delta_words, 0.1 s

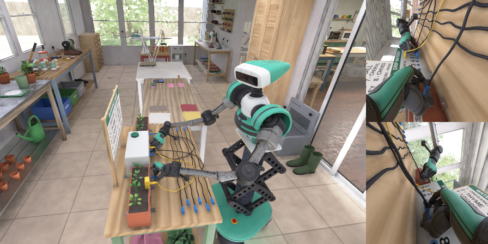R -177 827 1049, -59 65 -48, 19 -47 -86, 2, tips 19 34 106, 18 58 108, 7 45 62, -10 43 56, -22 42 51. L -142 828 824, -64 77 -3, 11 5 -99, 3, tips 19 -33 106, 19 -58 108, 7 -45 63, -10 -43 56, -22 -42 51. Base. Camera 864, 1 49 87, 100 -3 0

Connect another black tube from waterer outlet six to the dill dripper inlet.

R left 4 away 1 tipaway 3 tipleft 1 close 2t500514492i503486491m500500500r500500500l501499501 L left 4 up 1 tipnear 2 tipleft 1 close 3t500485492i503515492m500500500r500500500l500500500 B500500500
